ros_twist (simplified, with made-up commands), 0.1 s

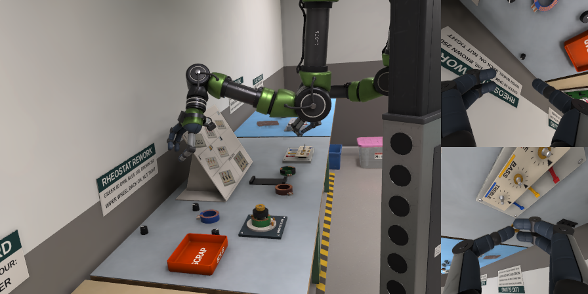R 537 -200 95, 48 2 -88, 15 98 10, 0, tips 0 -8 128, 12 7 131, -12 10 131. L 345 557 229, 31 39 -87, -94 24 -23, 56, tips 0 37 134, 12 -36 136, -12 -36 136. Base. Camera -673 1132 572, 78 -56 -28, -61 -79 -9

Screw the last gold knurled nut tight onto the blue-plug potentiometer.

right_twist: {linear: {x: -0.006, y: -0.013, z: -0.016}, angular: {x: -0.63, y: 0.02, z: 1.09}}
right_gripper: {position: 0.000}
right_thumb: {thumb_x: 0.000, thumb_y: 0.000, thumb_z: 0.000}
right_index: {index_x: 0.000, index_y: 0.000, index_z: 0.000}
right_middle: {middle_x: 0.000, middle_y: 0.000, middle_z: 0.000}
left_twist: {linear: {x: 0.000, y: 0.000, z: 0.000}, angular: {x: 0.00, y: 0.00, z: 0.00}}
left_gripper: {position: 0.055}
left_thumb: {thumb_x: 0.000, thumb_y: 0.000, thumb_z: 0.000}
left_index: {index_x: 0.000, index_y: 0.000, index_z: 0.000}
left_middle: {middle_x: 0.000, middle_y: 0.000, middle_z: 0.000}
cmd_vel: {linear: {x: 0.000, y: 0.000}, angular: {z: 0.00}}
